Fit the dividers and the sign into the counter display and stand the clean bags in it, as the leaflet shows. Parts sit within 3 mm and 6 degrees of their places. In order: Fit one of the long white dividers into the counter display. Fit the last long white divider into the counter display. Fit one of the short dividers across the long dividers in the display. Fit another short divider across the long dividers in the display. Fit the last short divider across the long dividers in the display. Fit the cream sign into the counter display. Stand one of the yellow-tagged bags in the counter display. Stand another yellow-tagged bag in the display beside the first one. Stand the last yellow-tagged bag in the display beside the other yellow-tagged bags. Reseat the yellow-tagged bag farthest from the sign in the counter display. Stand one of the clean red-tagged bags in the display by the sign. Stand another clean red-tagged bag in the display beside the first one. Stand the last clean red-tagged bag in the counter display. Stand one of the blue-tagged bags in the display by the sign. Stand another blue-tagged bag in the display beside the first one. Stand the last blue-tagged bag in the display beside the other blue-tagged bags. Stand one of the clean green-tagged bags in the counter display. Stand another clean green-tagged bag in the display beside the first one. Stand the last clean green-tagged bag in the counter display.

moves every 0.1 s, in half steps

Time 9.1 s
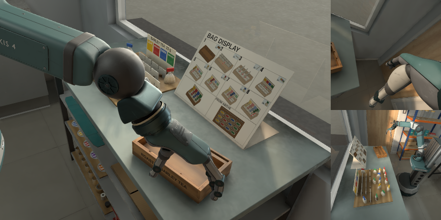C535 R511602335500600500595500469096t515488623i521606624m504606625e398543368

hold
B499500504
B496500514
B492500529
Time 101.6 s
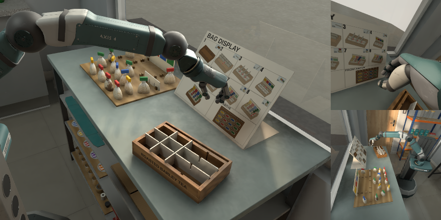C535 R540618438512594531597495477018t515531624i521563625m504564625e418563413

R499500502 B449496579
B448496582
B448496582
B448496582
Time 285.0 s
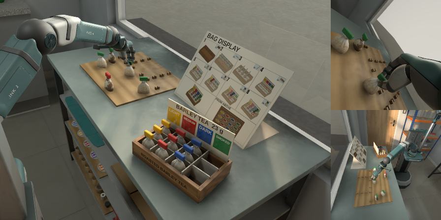C535 R462642545517596520529476593010t515531624i521557625m504554625e414573429

Ri500496499
Rm500498499
Rt501505499i500496499m500497499
Rm500496499
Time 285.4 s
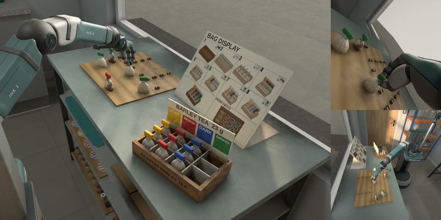C535 R462642545517596520529476593008t515533624i521556625m504555625e414573429

R500498500t501506498
R499484497
R497466497503500499500
R490448487506496492500
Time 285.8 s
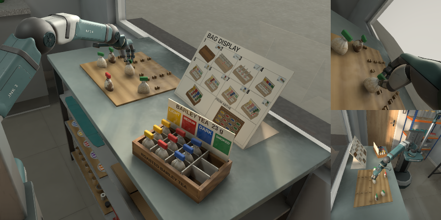C535 R462640545517596520529476593007t515532624i521556625m504554625e414571428

R484434480508490486500
R480426476508488480500
R480426476508488480500
R482442482506492485500
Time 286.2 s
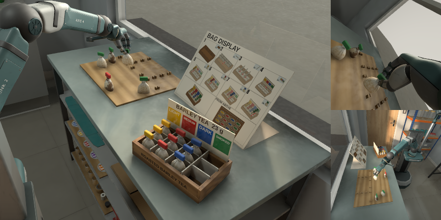C535 R458624541528592528517466592007t515532624i521556625m504554625e409560420

R488460488504494491500
R494482493502498494500
hold
R500500500500500500500
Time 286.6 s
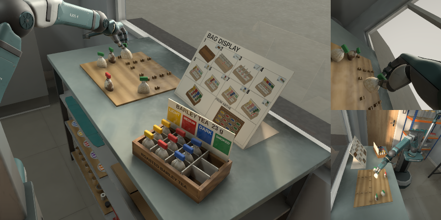C535 R457618539532590531513463592007t515532624i521556625m504554625e408556417

hold
R497500501 B500500499
B494500494
B484500486
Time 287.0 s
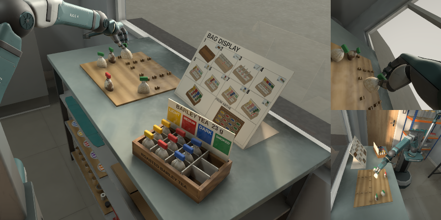C535 R458618538532590531514463592007t515532624i521556625m504554625e408556416

B473501476
R503498497 B463501467
R503500499 B453502460
B445502453
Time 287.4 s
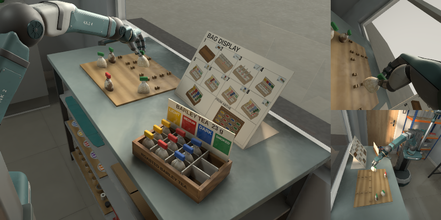C535 R477618522534590528521463591007t515532624i521556625m504554625e421556401

R502498496 B439503448
B435503444
B433504443
B433504443
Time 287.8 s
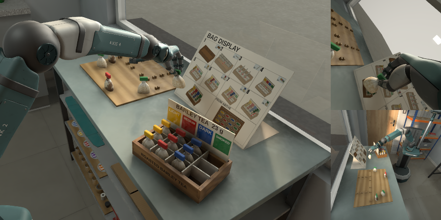C535 R514618481538590523535463586007t515532624i521556625m504554625e439556370

B435503446
B439503450
B445503453
B453502459
